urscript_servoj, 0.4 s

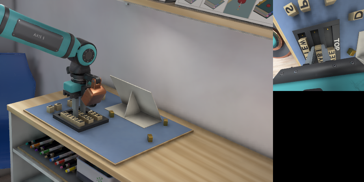R joints 7 -3 119 0 65 85, 584 -60 818, 0 1 -100, 100 -3 0, 21. Camera -392 -1174 1490, 70 61 -36, 68 -73 7
servoj([0.1169, -0.0607, 2.0710, 0.0073, 1.1298, 1.4839])
rq_move(207)

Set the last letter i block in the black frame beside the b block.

servoj([0.1211, -0.0602, 2.0723, 0.0168, 1.1289, 1.4754])
rq_move(172)
